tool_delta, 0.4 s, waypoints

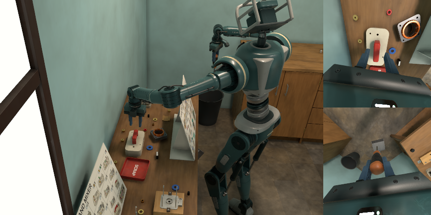R 385 1046 2128, 1 100 0, -57 1 -82, 30. L -122 1140 1502, 0 100 1, 97 0 -24, 41. Base. Camera 1275, 1 56 83, 100 -2 0

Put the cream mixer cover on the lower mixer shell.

R500500500500500500470 L475502517500500485500 B500500500
